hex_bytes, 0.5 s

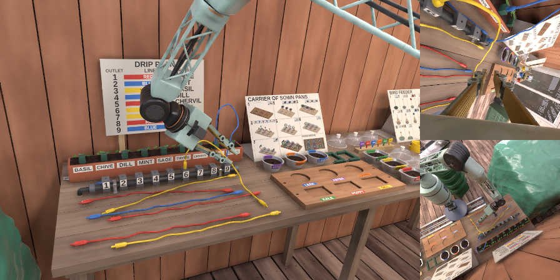R 91 451 965, 70 62 37, 49 -78 38, 24. Base. Camera 602, 2 38 92, 100 -6 0

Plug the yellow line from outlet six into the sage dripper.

74F7C995B9F3439600DC8800800800
